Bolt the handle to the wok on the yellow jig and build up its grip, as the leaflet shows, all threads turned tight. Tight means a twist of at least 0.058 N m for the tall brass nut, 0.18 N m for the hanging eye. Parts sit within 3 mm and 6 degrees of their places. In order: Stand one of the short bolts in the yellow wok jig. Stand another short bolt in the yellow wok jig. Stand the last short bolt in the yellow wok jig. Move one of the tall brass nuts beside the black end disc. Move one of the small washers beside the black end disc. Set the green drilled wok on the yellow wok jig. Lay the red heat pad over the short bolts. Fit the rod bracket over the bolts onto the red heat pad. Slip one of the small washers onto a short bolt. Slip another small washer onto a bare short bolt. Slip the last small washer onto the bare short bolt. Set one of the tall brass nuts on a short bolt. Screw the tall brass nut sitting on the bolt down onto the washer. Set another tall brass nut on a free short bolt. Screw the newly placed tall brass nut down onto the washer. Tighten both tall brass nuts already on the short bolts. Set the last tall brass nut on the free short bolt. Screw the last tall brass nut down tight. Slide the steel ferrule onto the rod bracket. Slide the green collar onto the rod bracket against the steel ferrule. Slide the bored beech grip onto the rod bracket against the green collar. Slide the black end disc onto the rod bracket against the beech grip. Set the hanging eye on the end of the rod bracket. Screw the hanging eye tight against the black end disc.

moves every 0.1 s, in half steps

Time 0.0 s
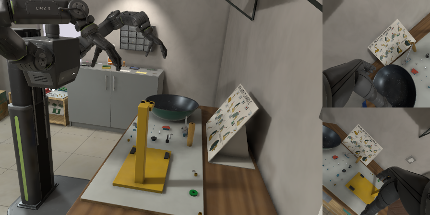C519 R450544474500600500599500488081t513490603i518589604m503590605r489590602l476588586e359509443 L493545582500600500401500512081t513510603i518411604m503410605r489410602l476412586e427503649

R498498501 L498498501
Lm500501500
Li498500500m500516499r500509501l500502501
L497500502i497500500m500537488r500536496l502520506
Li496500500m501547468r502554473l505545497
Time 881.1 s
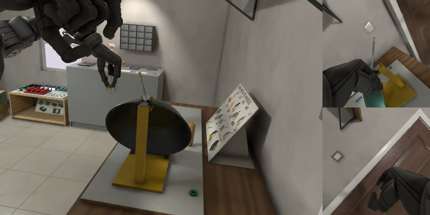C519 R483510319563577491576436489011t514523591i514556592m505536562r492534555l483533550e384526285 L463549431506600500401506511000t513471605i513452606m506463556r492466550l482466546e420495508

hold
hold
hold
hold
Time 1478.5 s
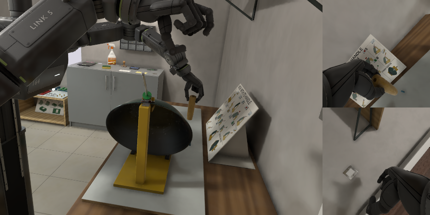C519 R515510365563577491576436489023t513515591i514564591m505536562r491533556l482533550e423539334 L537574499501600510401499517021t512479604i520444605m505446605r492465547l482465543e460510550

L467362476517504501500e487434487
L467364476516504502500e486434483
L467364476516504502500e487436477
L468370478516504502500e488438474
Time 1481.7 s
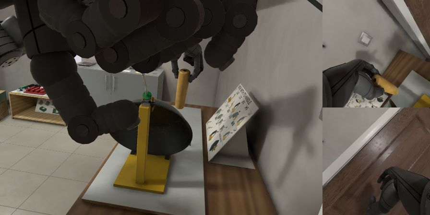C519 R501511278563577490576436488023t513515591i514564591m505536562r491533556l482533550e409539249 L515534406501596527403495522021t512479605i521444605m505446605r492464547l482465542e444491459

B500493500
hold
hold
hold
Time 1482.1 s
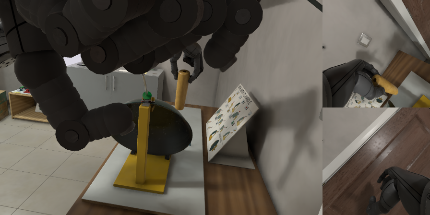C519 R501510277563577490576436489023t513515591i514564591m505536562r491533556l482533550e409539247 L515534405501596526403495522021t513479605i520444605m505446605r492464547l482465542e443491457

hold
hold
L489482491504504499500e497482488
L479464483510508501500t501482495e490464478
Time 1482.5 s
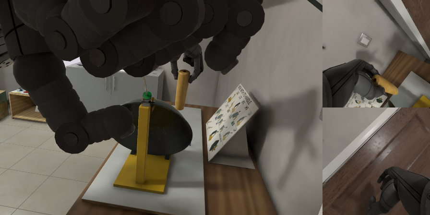C519 R501510276563577490576436488023t513515591i514564591m505536562r491533556l482533550e408539247 L515533404501596527403495522021t513479605i520444605m505446605r492464547l482465542e443490457

L464436471517512501500e482438462
L451416458524516501500e468416444
L432404449532516498500e455402429
L419408443538512499500e445398417
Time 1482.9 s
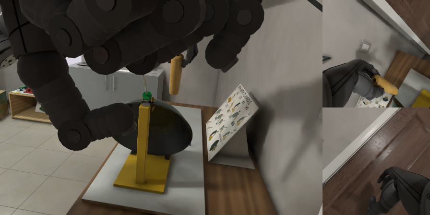C519 R501510277563577490576436488023t513515591i514564591m505536562r491533556l482533550e408539247 L508521399504592539405492530021t512479605i520444605m505446605r492464547l482465542e438477449

L411426442542508498500e439404404
L409450443545504499500e439416397
L414478447545502499500e439430394
L425500456542502498500e450448403
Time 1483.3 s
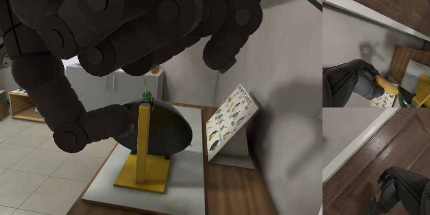C519 R501510276563577490576436488023t513515591i514564591m505536562r491533556l482533550e408539247 L493511389507579560406486530021t512479605i520444605m505446605r492464547l482465542e427462433

L446518481531502499500e470470436
L469528504519502499500e487488473
L486522514
Lt502488497i499509497m501502500
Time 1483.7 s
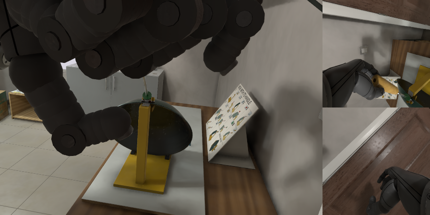C519 R501511276563577490576436488023t513515591i514564591m505536562r491533556l482533550e409539247 L487514387509570571406482529021t512479605i520444605m505446605r492464547l482465542e423458426

hold
hold
Lm500503499
L498500501
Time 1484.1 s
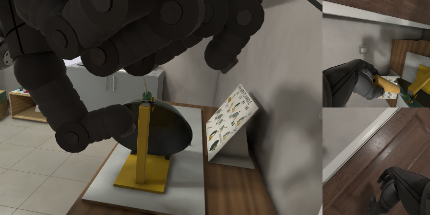C519 R501510276563577490576436488023t513515591i514564591m505536562r491533556l482533550e408539247 L486514388509570571406482529022t512479605i520444605m506445606r492464547l482465542e423458426

hold
hold
hold
hold
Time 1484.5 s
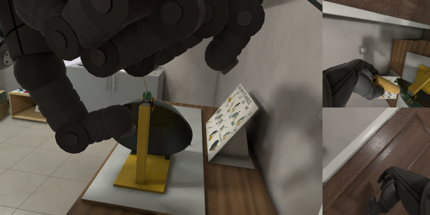C519 R501510276563577490576436488023t513515591i514564591m505536562r491533556l482533550e408539247 L487515388509570571406482529022t512479605i520444605m506445606r492464547l482465542e423458426

hold
hold
L498498504
L497498507
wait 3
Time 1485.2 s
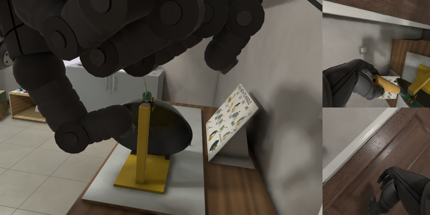C519 R501510276563577490576436488023t513515591i514564591m505536562r491533556l482533550e408539247 L487514388509570571406482529022t512479605i520444605m506445606r492464547l482465542e423458426

hold
L499500506502502499500
L498502508505502497500
L497502509507502496500
L497502509507504496500
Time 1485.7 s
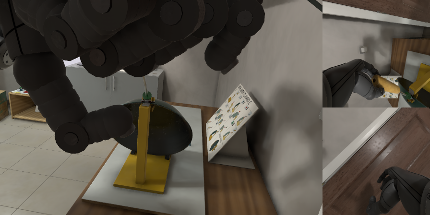C519 R501510276563577490576436488023t513515591i514564591m505536562r491533556l482533550e408539247 L487515389510568573406482530022t512479605i520444605m506445606r492464547l482465542e422458426

L497500509507504496500
hold
L497500507503502498500
hold
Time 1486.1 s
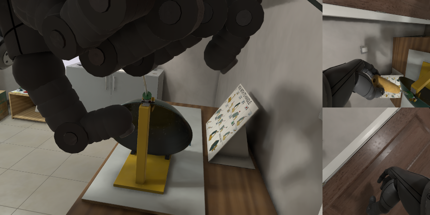C519 R501510276563577490576436488023t513515591i514564591m505536562r491533556l482533550e408539247 L487515390513566574406483531022t512479605i520444605m506445606r492464547l482465542e422458427

hold
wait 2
L498500504502500499500t503488497
L498502504503500501500
L499504506
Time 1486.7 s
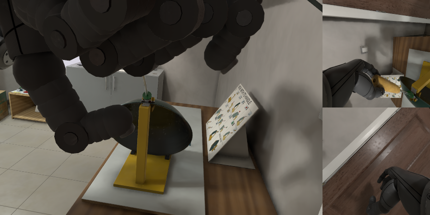C519 R501510276563577490576436488023t513515591i514564591m505536562r491533556l482533550e408539247 L487515390513565575406483531022t513479605i520444605m506445605r492464547l482465542e422458426

L499506506
L498506508
L498506511
L498506511
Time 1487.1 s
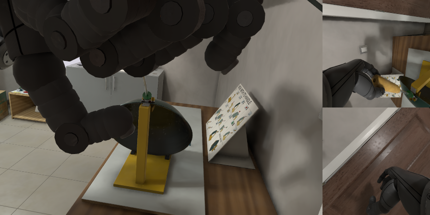C519 R501510276563577490576436488023t513515591i514564591m505536562r491533556l482533550e408539247 L487516391513564576407483531022t513479605i520444605m506445605r492464547l482465542e422458427

L499508513
L499508513
L501508512
L499506510
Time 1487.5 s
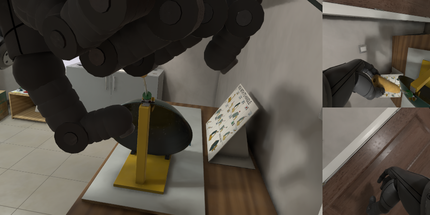C519 R501510276563577490576436488023t513515591i514564591m505536562r491533556l482533550e408539247 L487518393513564576406483531022t513479605i520444605m506445605r492464547l482465542e422458428

hold
hold
hold
L498512516
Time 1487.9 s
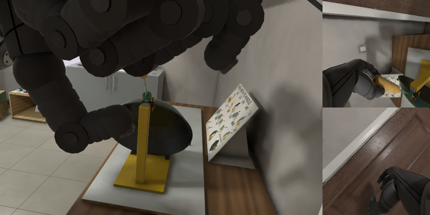C519 R501510276563577490576436488023t513515591i514564591m505536562r491533556l482533550e408539247 L487518393513564576406483531022t513479605i520444605m506445605r492464547l482465542e423458428

L500524529t500488497m500503498
L502538542e505508518
L503542548
L503544548
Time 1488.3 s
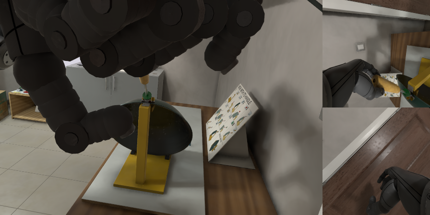C519 R501510277563577490576436488023t513515591i514564591m505536562r491533556l482533550e408539247 L488525400513564576406483531022t512479604i520444605m506445605r492464547l482465542e423459431

L502544549
L503546551
L504546550500498500500
L504542545
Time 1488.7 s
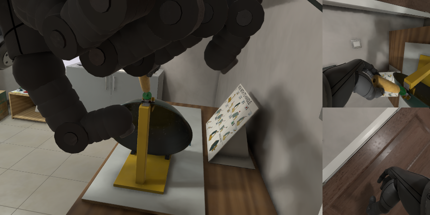C519 R501510276563577490576436488023t513515591i514564591m505536562r491533556l482533550e408539247 L489533408513564576406483530022t512479604i520444605m506445605r492464547l482465542e425462437

L502538542e517520529
L501530533t503487497i499510498e518522531
L501522526t503485496i499511497m499505498e517520529
L499512517t503483496i498512497
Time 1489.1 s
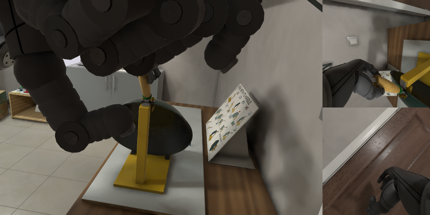C519 R501510277563577490576436488023t513515591i514564591m505536562r491533556l482533550e408539247 L490537413512564576406483530022t513479605i521444605m505445605r492464547l482465542e427465442

Lt502482495m500506498
hold
Lm500505499
hold
hold
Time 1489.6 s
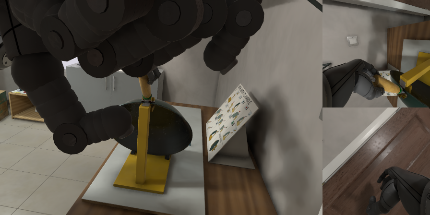C519 R501510276563577490576436488023t513515591i514564591m505536562r491533556l482533550e408539247 L490538413512564576406483530021t512479605i520444605m505446605r492464547l482465542e428466443

hold
Lt501491498i499506498m500502499
Lt500499500i500501500m501500500
Lt500501500i500499500m500499500
Lt500502500i500498500m500498500
Lt500502500i500498500m500498500
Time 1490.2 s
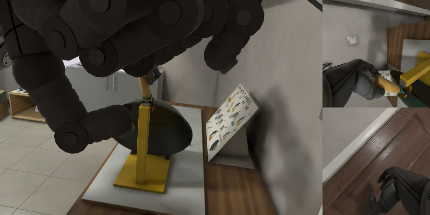C519 R501510277563577490576436488023t513515591i514564591m505536562r491533556l482533550e408539247 L490538414512564576406483530025t512481605i520442605m505445605r492464547l482465542e428466443

Lt500502500i500497500m500497500
Lt500506500i500493500m500491500r500501503l500501501
Ll500501504
Lt500504500r500502506
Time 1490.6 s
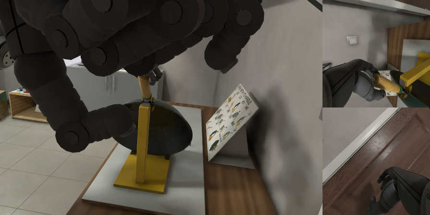C519 R501510277563577490576436488023t513515591i514564591m505536562r491533556l482533550e408539247 L490538414512564576406482530036t512485605i520436606m505437605r492465549l482466544e428466443

Ll501501505
Lr500500503
Lr500500502l500501503
Lr500500502
hold
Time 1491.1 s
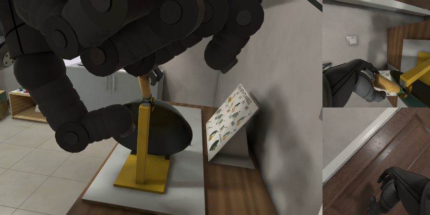C519 R501510277563577490576436488023t513515591i514564591m505536562r491533556l482533550e408539247 L490538414512564576406482530040t512487605i520435605m505435605r492466555l482468550e428466443

hold
L496486486t500499500
L494468477497500499500
L497438488488498496500
L503420515477496494500
